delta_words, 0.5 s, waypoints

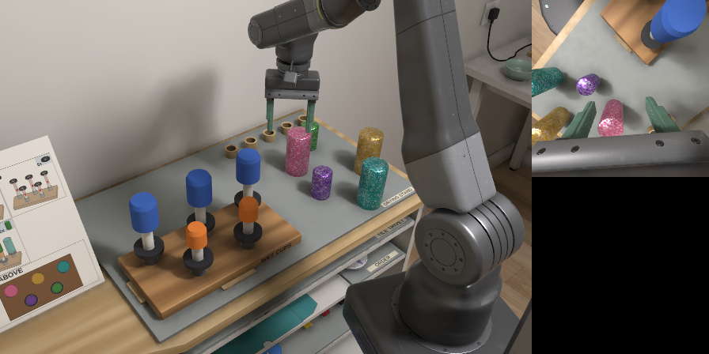R 73 648 1013, 0 100 -8, -100 0 3, 72. Base. Camera 839, 2 62 79, 100 -3 0

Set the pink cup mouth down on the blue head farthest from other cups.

R right 32 down 37 away 81 tipaway 4 B500500500
